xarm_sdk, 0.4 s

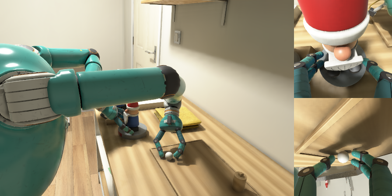R 469 -201 28, -45 -57 -68, 68 -72 14, 38, tips 0 -27 145, 12 28 146, -12 27 147. L 427 45 40, 70 -19 -69, -33 -94 -8, 92, tips 0 55 145, 12 -54 147, -12 -54 147. Base. Camera 43 -727 499, 49 80 -35, 86 -51 3
right.set_servo_cartesian([469.0, -200.7, 27.6, 168.1, 45.7, 35.0])
right.set_gripper_position(255)
right.move_thumb(0.0, -27.4, 145.4)
right.move_index(11.5, 28.3, 146.2)
right.move_middle(-11.5, 26.6, 146.6)
left.set_servo_cartesian([427.3, 44.9, 40.4, -173.7, -46.4, -23.8])
left.set_gripper_position(623)
left.move_thumb(0.0, 55.3, 145.2)
left.move_index(11.5, -53.9, 146.8)
left.move_middle(-11.5, -54.5, 146.7)
base.move(0.0, 0.0, 0.0)

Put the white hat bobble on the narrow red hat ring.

right.set_servo_cartesian([469.5, -201.0, 29.9, 169.7, 40.1, 38.6])
right.set_gripper_position(271)
right.move_thumb(0.0, -28.3, 145.3)
right.move_index(11.5, 28.1, 146.2)
right.move_middle(-11.5, 27.6, 146.6)
left.set_servo_cartesian([427.1, 46.8, 32.6, -173.0, -45.4, -24.4])
left.set_gripper_position(613)
left.move_thumb(0.0, 55.3, 144.9)
left.move_index(11.5, -54.2, 146.8)
left.move_middle(-11.5, -52.5, 147.3)
